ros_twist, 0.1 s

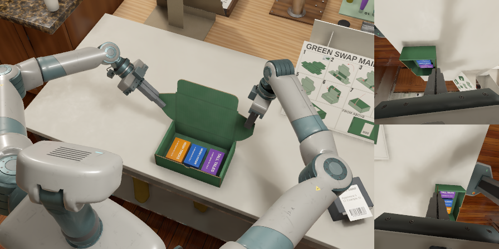R 704 -60 189, -12 19 -98, -99 -11 10, 2. L 651 256 154, 10 -74 -67, 97 21 -10, 2. Base. Camera -70 -306 1299, 49 31 -82, 52 -85 -1

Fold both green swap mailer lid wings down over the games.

right_twist: {linear: {x: -0.046, y: 0.005, z: -0.002}, angular: {x: -0.05, y: -0.07, z: -0.74}}
right_gripper: {position: 0.000}
left_twist: {linear: {x: -0.042, y: -0.027, z: 0.014}, angular: {x: -0.04, y: -0.08, z: 0.72}}
left_gripper: {position: 0.000}
cmd_vel: {linear: {x: 0.000, y: 0.000}, angular: {z: 0.00}}
